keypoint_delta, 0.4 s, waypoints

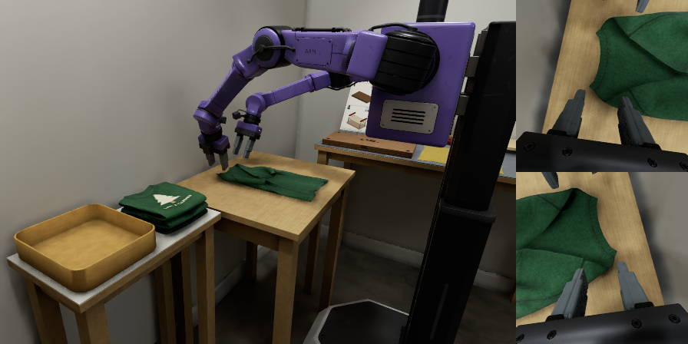R -56 365 1217, -28 92 -28, -82 -8 57, 43. L -130 367 1083, 10 91 40, 88 11 -46, 47. Base. Camera 1149, 1 34 94, 100 -4 0

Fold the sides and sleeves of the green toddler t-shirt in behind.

R505486480498501507529514520 L504476484501499498511509483
